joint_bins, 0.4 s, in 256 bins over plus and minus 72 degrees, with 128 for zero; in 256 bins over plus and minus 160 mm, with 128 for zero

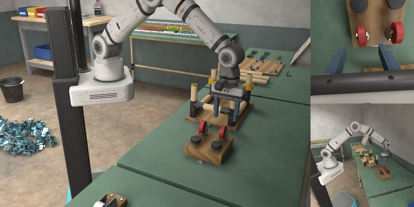R joints 52 48 79 0 54 -101, 454 -503 141, 0 1 -100, -75 66 1, 60. Torso joints 546. Base. Camera 26 -1390 614, 17 90 -40, 98 -19 -2

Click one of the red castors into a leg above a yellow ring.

128 136 129 128 119 128 125 128 128 128 128
